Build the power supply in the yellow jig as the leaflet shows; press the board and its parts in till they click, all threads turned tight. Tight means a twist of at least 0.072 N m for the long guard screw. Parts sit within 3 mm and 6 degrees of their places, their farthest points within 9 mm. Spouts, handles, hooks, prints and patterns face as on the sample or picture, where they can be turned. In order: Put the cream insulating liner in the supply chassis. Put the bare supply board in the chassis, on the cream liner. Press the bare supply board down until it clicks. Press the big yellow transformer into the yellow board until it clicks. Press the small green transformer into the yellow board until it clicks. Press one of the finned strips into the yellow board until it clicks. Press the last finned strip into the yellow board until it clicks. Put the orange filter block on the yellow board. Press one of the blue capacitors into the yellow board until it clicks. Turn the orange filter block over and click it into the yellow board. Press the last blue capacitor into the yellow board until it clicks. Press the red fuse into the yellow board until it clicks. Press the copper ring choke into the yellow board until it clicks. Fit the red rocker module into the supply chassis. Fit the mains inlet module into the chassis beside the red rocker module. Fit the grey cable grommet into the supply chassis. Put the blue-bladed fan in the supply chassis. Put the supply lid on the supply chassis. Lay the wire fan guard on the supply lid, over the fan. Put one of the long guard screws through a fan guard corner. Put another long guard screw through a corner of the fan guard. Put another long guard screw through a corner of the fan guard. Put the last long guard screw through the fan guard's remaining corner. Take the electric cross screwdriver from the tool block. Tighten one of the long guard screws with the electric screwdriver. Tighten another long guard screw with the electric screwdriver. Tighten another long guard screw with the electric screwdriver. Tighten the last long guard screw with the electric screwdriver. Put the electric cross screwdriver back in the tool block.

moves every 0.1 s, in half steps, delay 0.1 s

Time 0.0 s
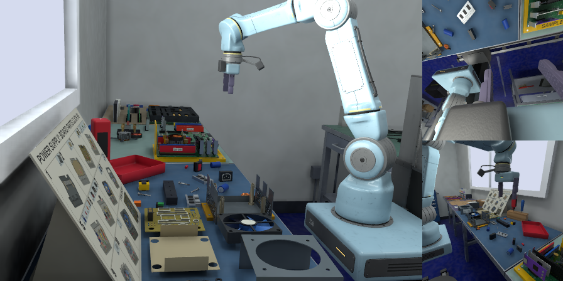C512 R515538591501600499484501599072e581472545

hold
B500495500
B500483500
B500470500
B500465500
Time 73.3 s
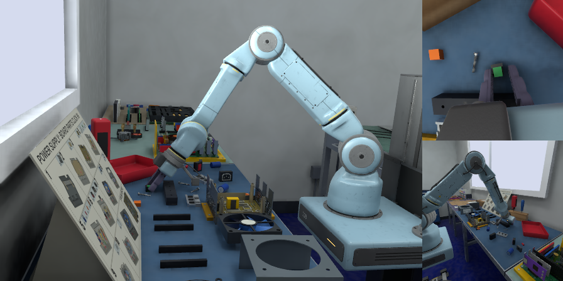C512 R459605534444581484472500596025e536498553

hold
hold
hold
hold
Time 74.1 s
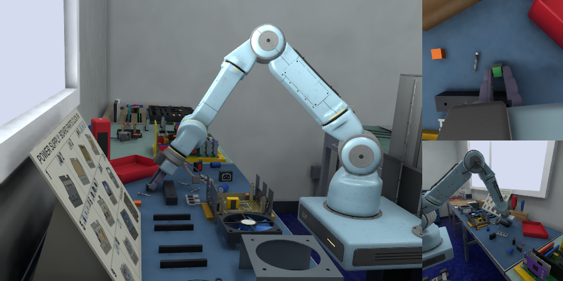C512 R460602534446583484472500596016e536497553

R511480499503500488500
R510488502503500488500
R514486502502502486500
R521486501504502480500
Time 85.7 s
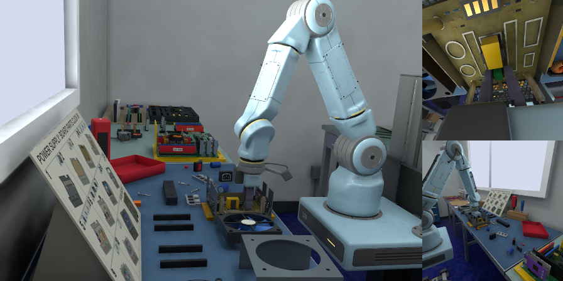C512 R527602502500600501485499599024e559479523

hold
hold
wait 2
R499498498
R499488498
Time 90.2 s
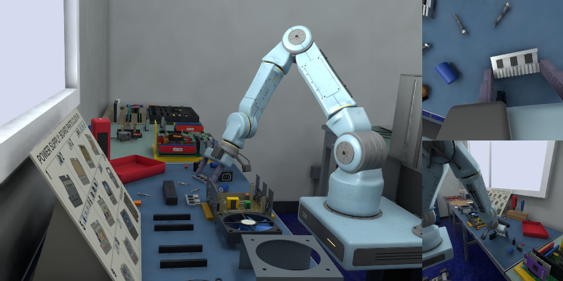C512 R504605560457585469442501582072e569495595

hold
R498500501502500499460
R498500501502500499460
R500500500500500500460
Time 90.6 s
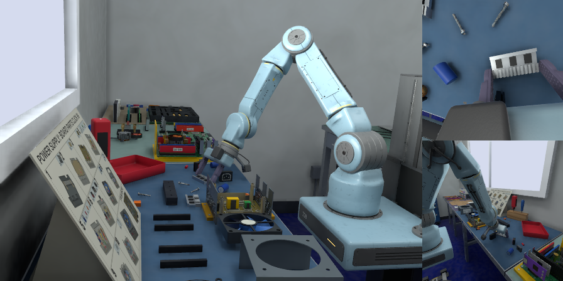C512 R503605560457585469442500582070e568495595

R500500500500500500490
R500500500500500500490
R500500500500500500490
hold
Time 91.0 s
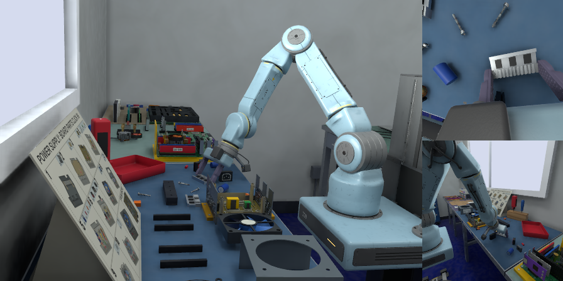C512 R503605560457585470442500582068e568494595

hold
hold
hold
R500488500507498497500
R499480498514496493500
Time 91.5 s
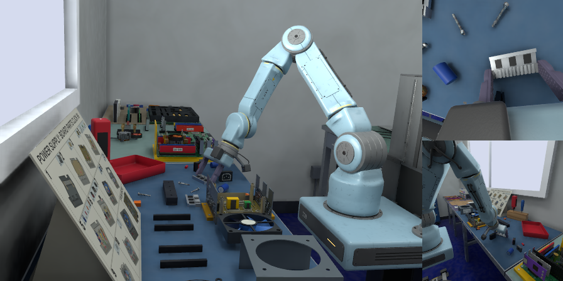C512 R503605560457585470442500582068e568494595

R500480496522496490500
R499488498525494488500
R497492499526492490500
R498494501526494490500e476476405
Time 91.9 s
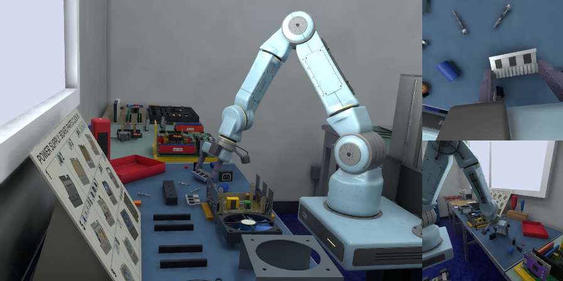C512 R503601560465592482439492579068e564485576

R500494500525494488500
R499494498524494486500
R500496500523494487500e481492420
R500496500524492486500e483496428
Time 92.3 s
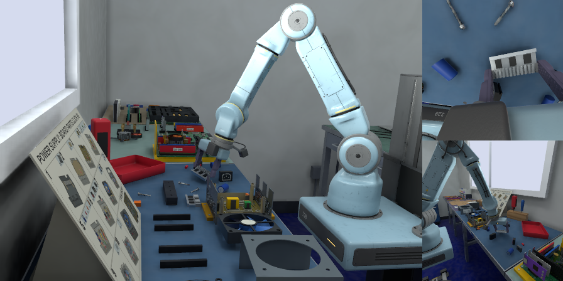C512 R503600560475597498434485573068e558481556

R500494500528492484500e485500427
R499492498532490482500
R500492500531490481500
R497492499531490481500
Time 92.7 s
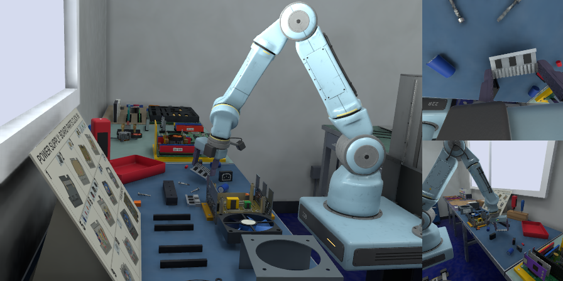C512 R503598560487598516427479565068e555481540

R499494498532490478500
R499494498532492478500
R500496500530492479500
R499496498529490477500e478522455
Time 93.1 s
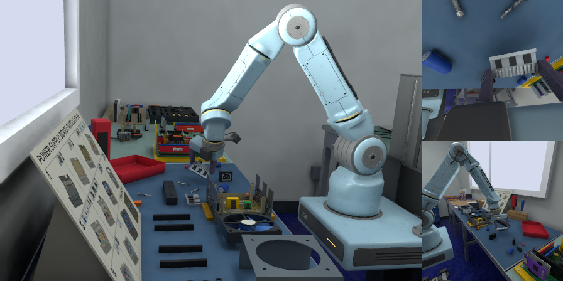C512 R503597560500593537419478555068e550484526

R499496498528492475500
R499498498528492475500
R501498497528492475500
R499498498528492475500
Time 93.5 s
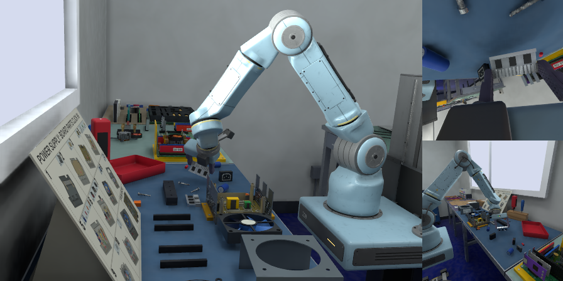C512 R503596560513582556412483545068e545489516

R499498498527494473500
R498498496527494473500
R498498496525494474500
R498502496522496476500
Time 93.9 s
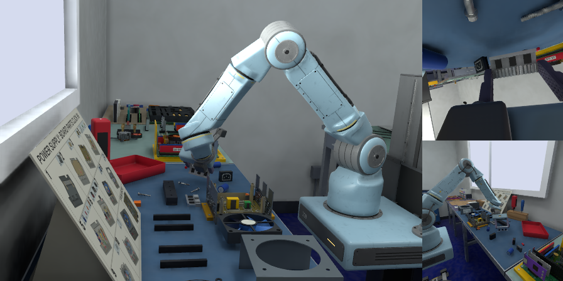C512 R502595559525565571408493539068e539497507

R501508497517498481500
R500510500514498487500
hold
hold
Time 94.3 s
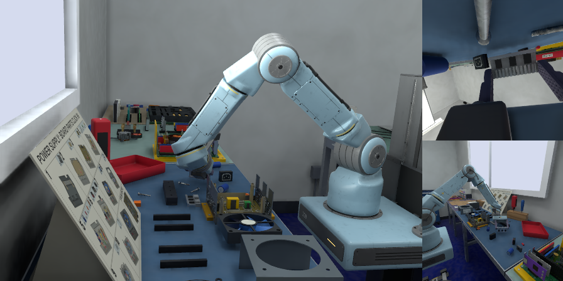C512 R502597559531553579407501536068e535505501

hold
hold
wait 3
R500506500
R500512500
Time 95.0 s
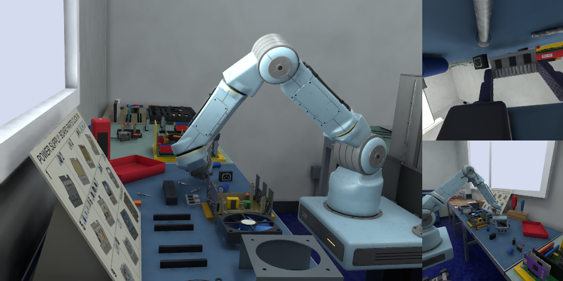C512 R502597559531553579407501536068e535506500

R500516500
R500514500499500498510
R500508500
hold
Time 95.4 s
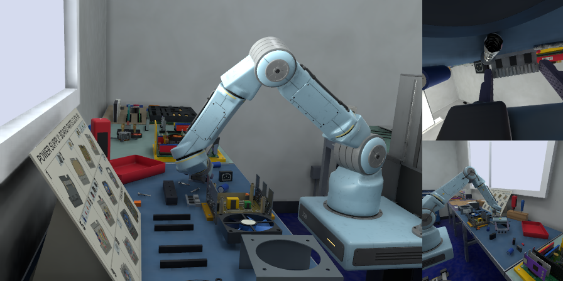C512 R502600559532553579407502536072e533508500

R502500499
hold
R502498499493500503500
R500500500484500508500
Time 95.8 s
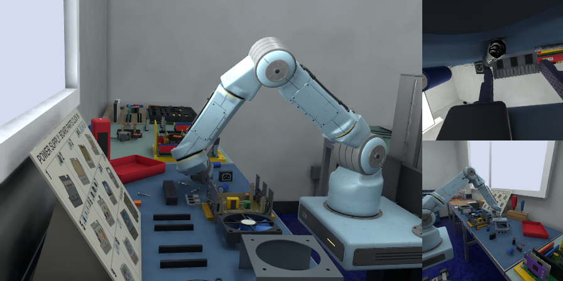C512 R503600559531553578407502536072e533508500

R500500500472500511500
R500502500466500512500
R501500502464500513500
R500502500464500513500
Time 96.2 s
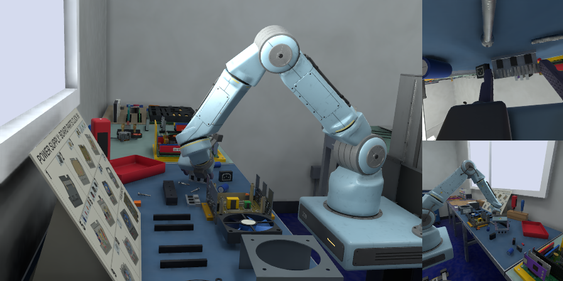C512 R503600559526571565407501536072e536500508

R500502500464500513500
R500500500462502514500
R500500500462500514500
R500500500462500514500
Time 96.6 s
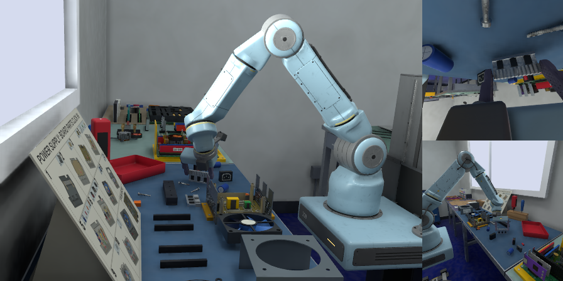C512 R503600559519586547407501536072e541491522

R501502502464500513500
R501502502464500513500
R502502499464500513500
R500500500466502512500
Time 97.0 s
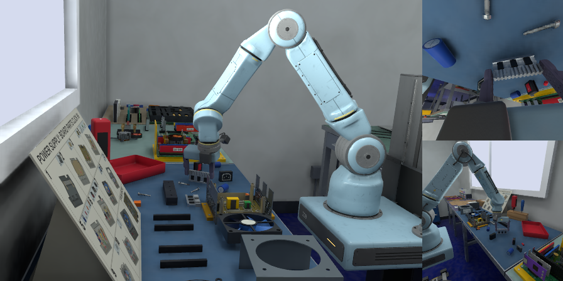C512 R503601559508598518407501536072e547486537

R500500500471502509500
R500500500479500508500
hold
R498500501496500502500
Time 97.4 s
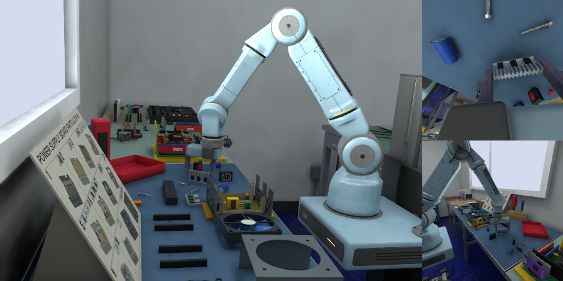C512 R503601558501600501407500536072e551484549

hold
R498500501499500498460
R499500498499500498460
R500500500500500500460
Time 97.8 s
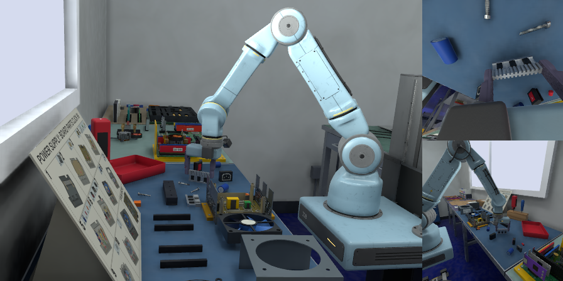C512 R502601559501600500407501536070e551484550

R500500500500500500490
R500500500500500500490
R500500500500500500490
hold
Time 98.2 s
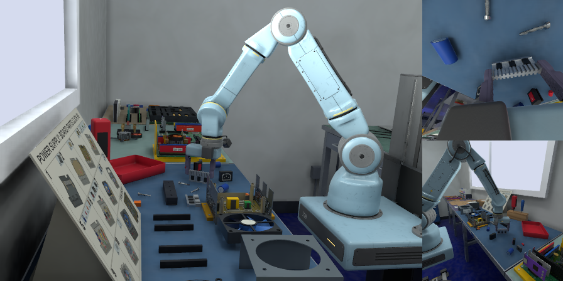C512 R502601558501600500407501536068e551484550

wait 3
R506480486500498500500
R514462469500492500500
R526450448501486502500
R531452431500482500500
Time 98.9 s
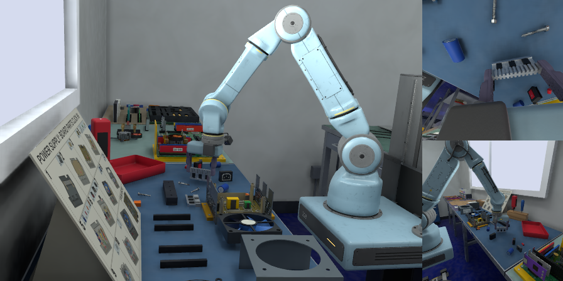C512 R504597555501600500406501534068e554482549

R537452420500480500500
R540452414499480498500
R542452413499478498500
R541452411500476500500
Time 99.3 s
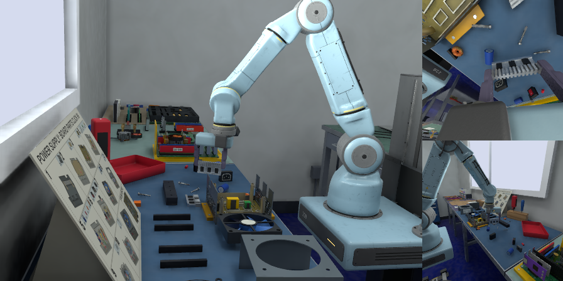C512 R511586539501600500402501520068e566475541

R540460412500478500500
R539472415499480498500
R537496420499480498500
R537520420500480500500
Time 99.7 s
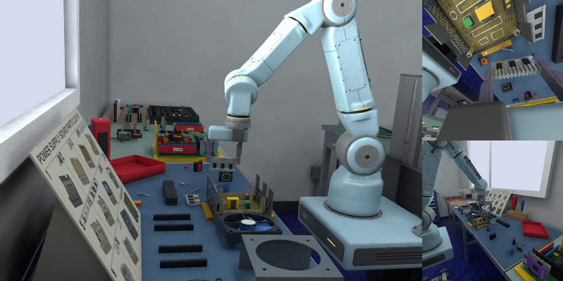C512 R519578520501600500400501503068e577471534

R536540423500480500500
R533548426498482501500
R527550445498486501500
R517550465500492500500
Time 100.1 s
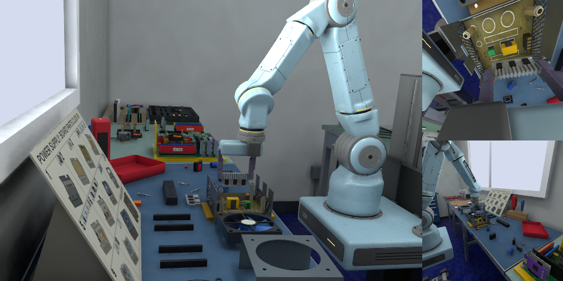C512 R527585503501600500401501489068e573472529

R507548483500496500500
R501544493
R502526499
R500508500
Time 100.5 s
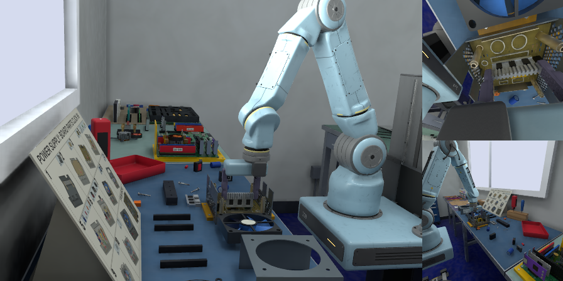C512 R529594498501600500401501485068e565476524

hold
hold
hold
hold
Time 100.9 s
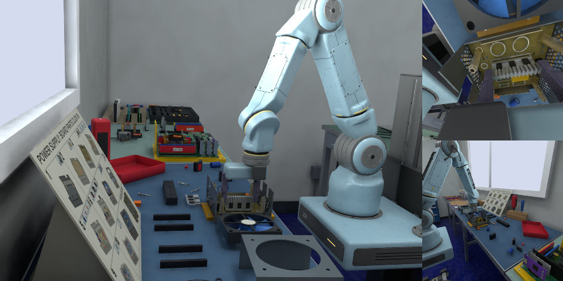C512 R529596498501600500401501485068e564476524

hold
R500506500
R500510500
R500512500
R500508500
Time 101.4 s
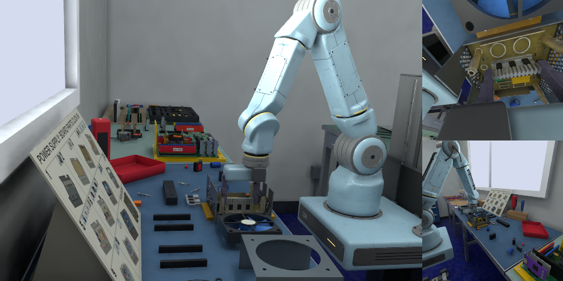C512 R529598498501600500401501485068e563477523

R500504500
hold
hold
R500510500
R500518500
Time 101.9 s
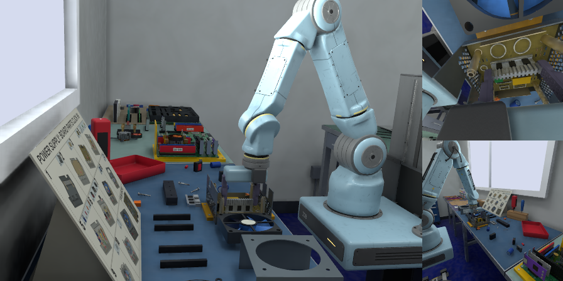C512 R529598498500600500401500485068e563477523

R500524500
R500530500
R500530500
hold
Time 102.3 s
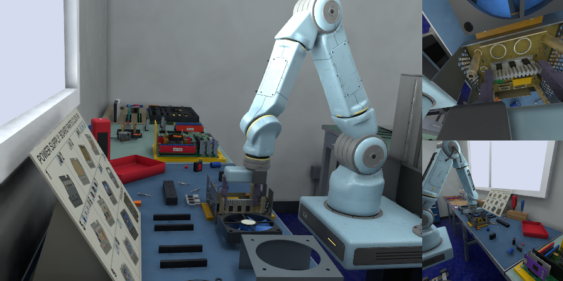C512 R529599498498600500401498485068e562477522

hold
R500516500500500496500
R502504499500500500510
R502502499
R500500500
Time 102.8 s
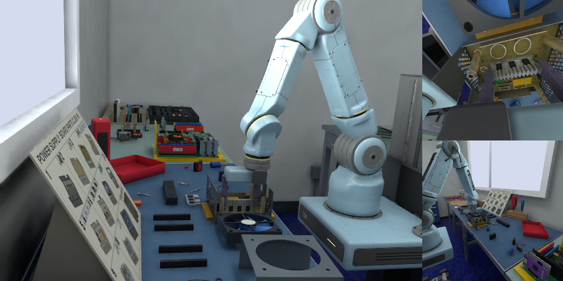C512 R529599498498600500401498485069e563477522

hold
hold
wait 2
R500498500
R502486499
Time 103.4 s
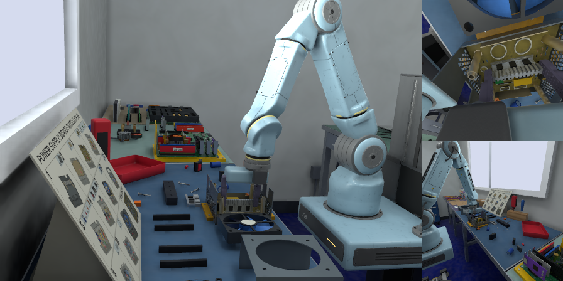C512 R529599498498600500401498485072e563477522

R500474500
R501466502
R498462501500502500500
R494458501500508500500
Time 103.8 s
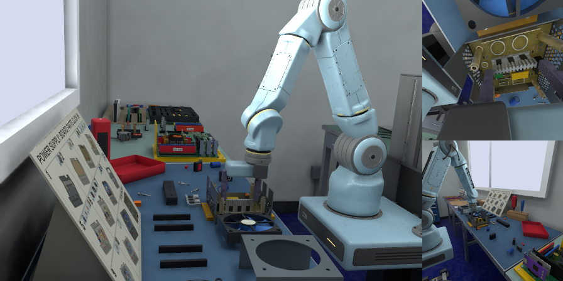C512 R529594498498600500401498485072e567475524

R490460503499512498500
R490468503499512498500
R492476502500510500500
R490474503500512500500
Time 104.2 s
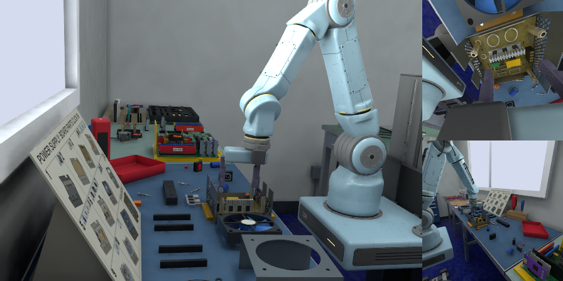C512 R527586499498600499400498492072e573472527

R488472503500514500500
R490482503500512500500
R492494502500510500500
R488500503499514498500
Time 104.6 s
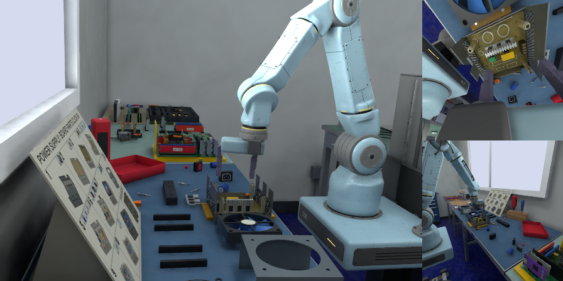C512 R525581499498600500400498501072e576471528

R482500504499522498500
R474500506500530500500
R472500507500534500500
R470498508500536500500
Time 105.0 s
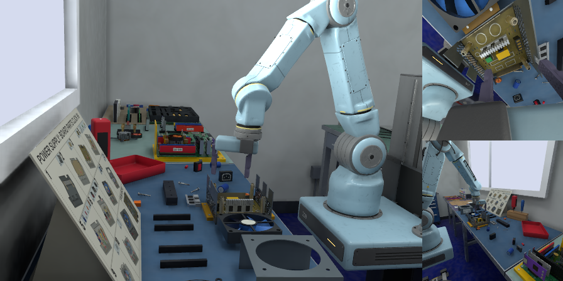C512 R522581500499600500401499517072e574472527

R469500509499536498500
R468500507499536498500
R469500509500538500500
R470500508500538500500
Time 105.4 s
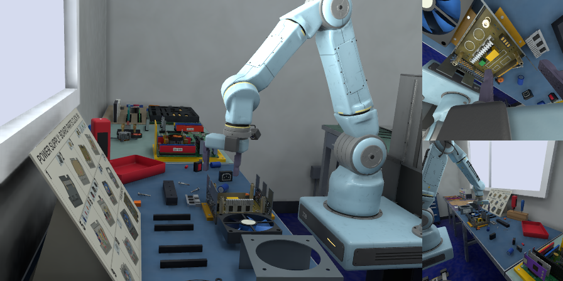C512 R515581502500600499410500543072e570474527

R470500508500538500500
R470500508500536500500
R470500506500536500500
R470500506499536498500
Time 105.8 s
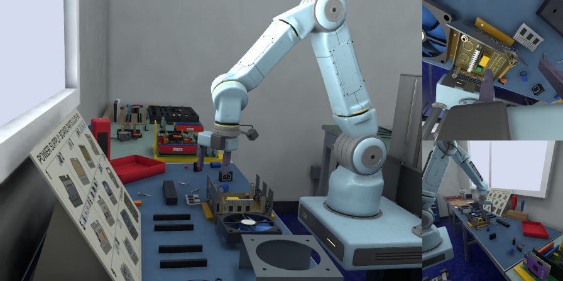C512 R508581504499600500425500567072e566475526

R468500507499536498500
R469500509500536500500
R469504509500538500500e483510484
R470510508500538500500
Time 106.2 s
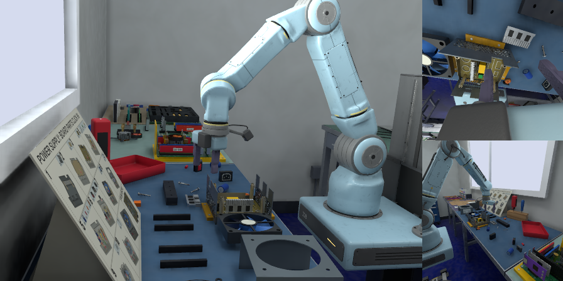C512 R502581506500600500446500584072e562477524

R470520508500536500500
R470534508500536500500
R470544508500534500500
R476546505500526500500
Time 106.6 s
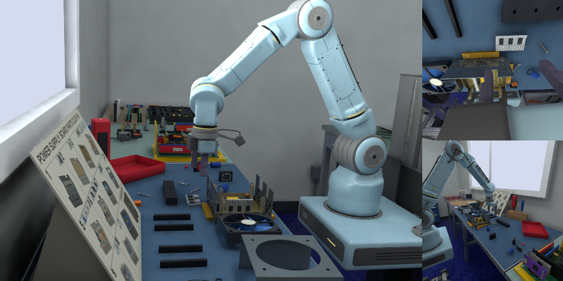C512 R495585508500600500472500596072e556481521

R485536505500518500500
R492520502500510500500
R497508499500504500500
R500500500
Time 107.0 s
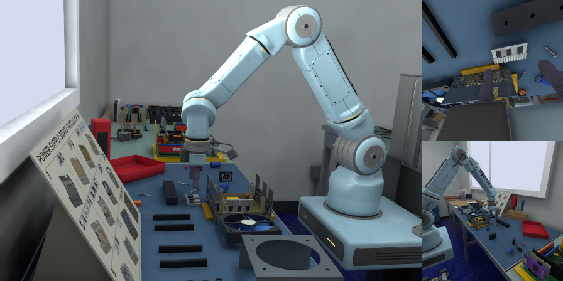C512 R492593509501600500486500599072e550485519

hold
hold
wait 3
R500520500
R500540500
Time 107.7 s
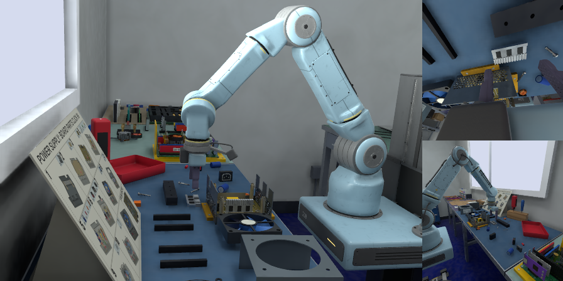C512 R491593509500600500487500599072e550485519

R500550500
R500550500
R500540500
R500526500
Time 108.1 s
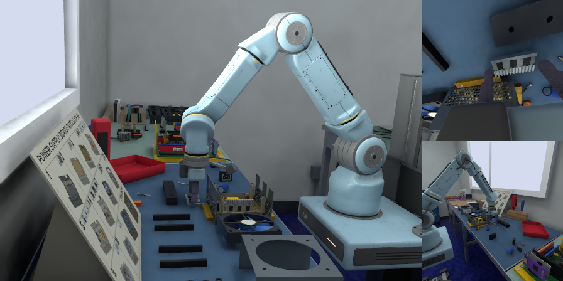C512 R491603509501600500487500599072e545489518

R501512502
R499504503
hold
hold
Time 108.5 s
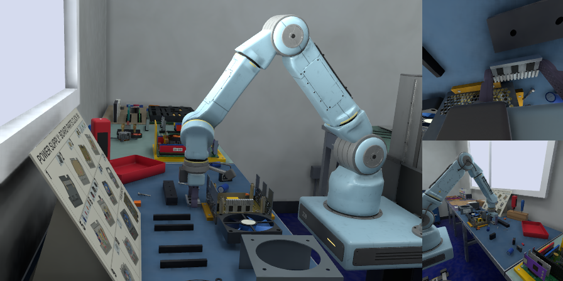C512 R491606509501600500487500599072e542491517

R500500500500500500460
R500500500500500500460
R500500500500500500460
R500500500500500500490
R500500500500500500490
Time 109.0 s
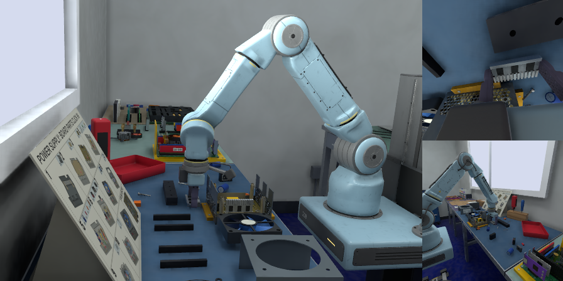C512 R491606509501600500487500599069e542491517

R500500500500500500490
hold
hold
hold
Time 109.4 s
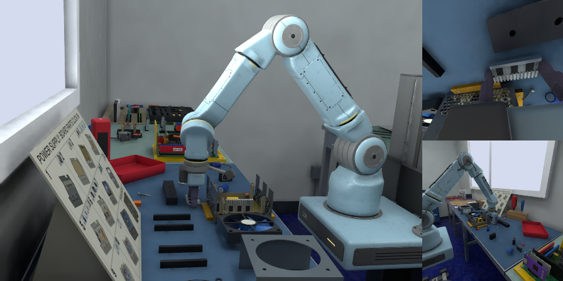C512 R491606509501600500487500599068e542491517

hold
hold
hold
R502472504
R502446508
